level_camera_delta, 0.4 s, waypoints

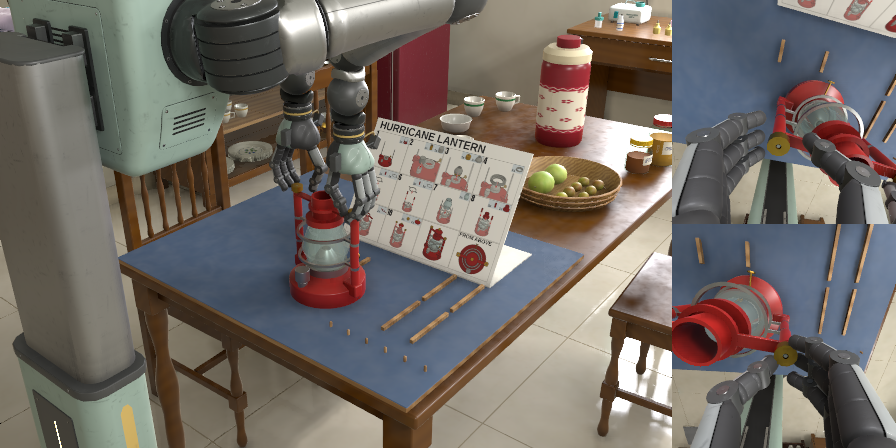R 11 627 1333, 0 100 0, 84 0 -54, 15, tips 0 -15 147, 23 14 149, 0 18 150, -23 9 147. L -92 628 1478, 0 100 0, 84 0 -54, 41, tips 0 30 145, 23 -28 146, 0 -29 147, -23 -28 147. Base. Camera 863, -1 44 90, 100 3 0

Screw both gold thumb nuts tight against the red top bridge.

R499501501500500500485t500528488i499484495m500485496r500498500 L500500501500500500501t500500500i500500500m500500500r500500500 B500500500
